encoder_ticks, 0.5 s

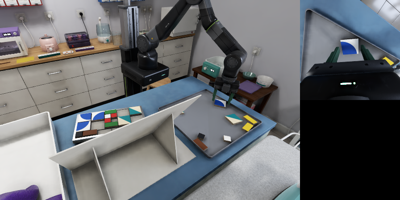R joints -10 54 71 0 55 74, 646 39 34, -1 0 -100, 90 44 -1, 67. Torso joints 495. Base. Camera 944 -712 541, -62 52 -58, 64 77 1
1932,2664,2860,2048,2671,2891,67,495,0,0,2048

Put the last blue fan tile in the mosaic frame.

1932,2674,2862,2048,2658,2891,53,495,0,0,2048
